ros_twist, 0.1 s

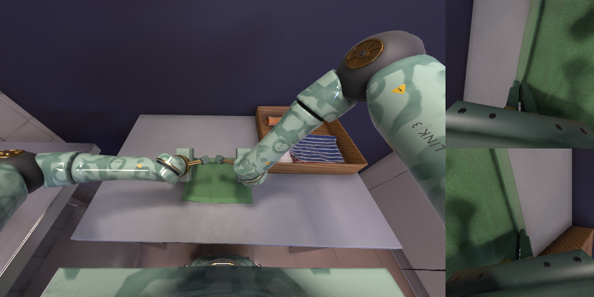R 484 -68 825, 62 3 -79, 79 0 62, 4. L 484 113 826, 61 -17 -77, -78 1 -62, 6. Base. Head 0 52. Camera 153 0 1337, 62 0 -79, 0 -100 0

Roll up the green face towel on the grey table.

right_twist: {linear: {x: -0.025, y: -0.002, z: 0.006}, angular: {x: 0.02, y: 0.03, z: 0.01}}
right_gripper: {position: 0.001}
left_twist: {linear: {x: -0.026, y: 0.004, z: -0.003}, angular: {x: 0.00, y: 0.00, z: 0.00}}
left_gripper: {position: 0.007}
cmd_vel: {linear: {x: 0.000, y: 0.000}, angular: {z: 0.00}}
head: {pan: 0.00, tilt: 0.00}
